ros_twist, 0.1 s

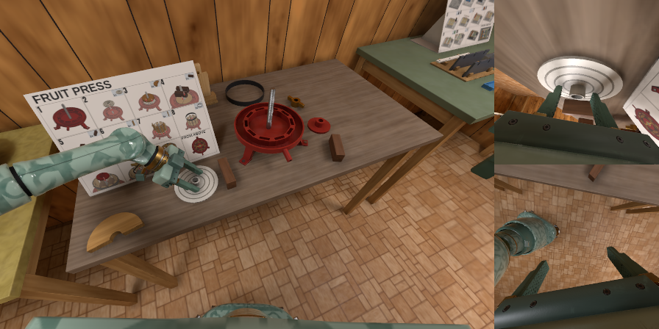R 365 -371 324, 1 1 -100, 70 -71 0, 110. L 491 164 22, 0 -64 -77, 100 0 1, 54. Base. Camera 156 1 546, 60 1 -80, 1 -100 0

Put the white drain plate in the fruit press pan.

right_twist: {linear: {x: 0.000, y: 0.000, z: 0.000}, angular: {x: 0.00, y: 0.00, z: 0.00}}
right_gripper: {position: 0.110}
left_twist: {linear: {x: -0.001, y: -0.001, z: 0.003}, angular: {x: 0.00, y: 0.00, z: 0.00}}
left_gripper: {position: 0.015}
cmd_vel: {linear: {x: 0.000, y: 0.000}, angular: {z: 0.00}}
